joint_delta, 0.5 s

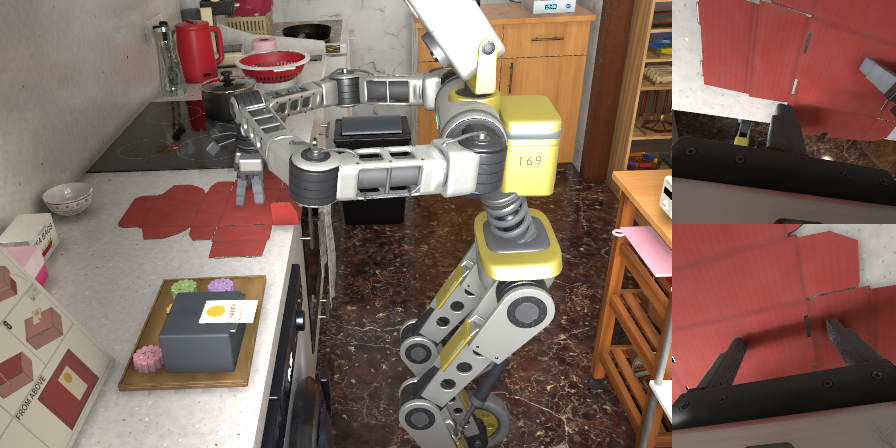R joints 85 23 -83 74 -105 85 -134, 573 -106 16, 22 2 -98, 8 -100 0, 99. L joints 94 24 -83 83 -85 93 -115, 491 67 83, 2 -10 -99, 7 -99 10, 0. Torso joints 369. Base. Camera 174 1309 684, 11 -88 -47, -99 -10 -5

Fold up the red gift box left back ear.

R488489486485490493499501 L498445464258436487304500 T499 B500500500
